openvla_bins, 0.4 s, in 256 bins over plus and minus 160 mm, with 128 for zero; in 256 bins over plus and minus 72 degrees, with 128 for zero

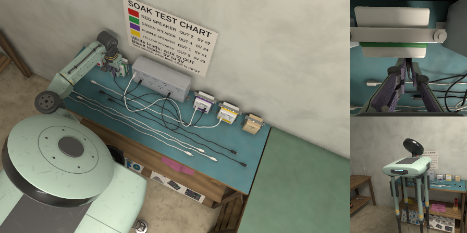R -310 -231 1370, -5 41 91, 91 40 -13, 10. Base. Camera 1225, 7 -43 -90

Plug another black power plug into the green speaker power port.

129 127 129 128 128 128 0 128 128 128
